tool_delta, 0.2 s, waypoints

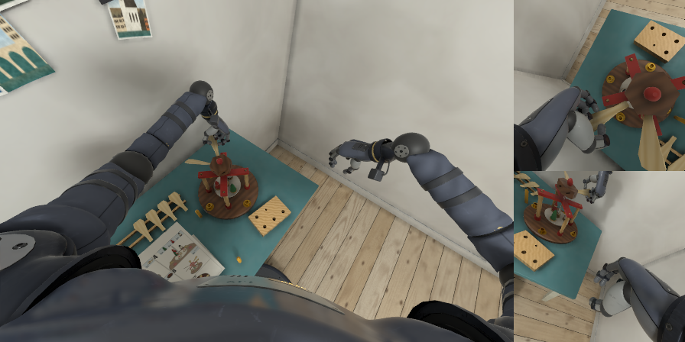R 289 554 361, 3 100 5, -71 -1 70, 30, tips 15 25 124, 24 69 125, 7 70 126, -9 40 65, -21 39 60. L -174 598 496, -45 85 -26, -78 -52 -35, 14, tips 17 -25 106, 17 -66 108, 6 -43 71, -10 -40 63, -22 -39 57. Base. Camera 817, 0 85 53, 100 0 0

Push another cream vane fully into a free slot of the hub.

R500500500500500500499t500500500m500500500l500500500 L503500501500500500497t500499499i500502500m500500500r500500500l500500500
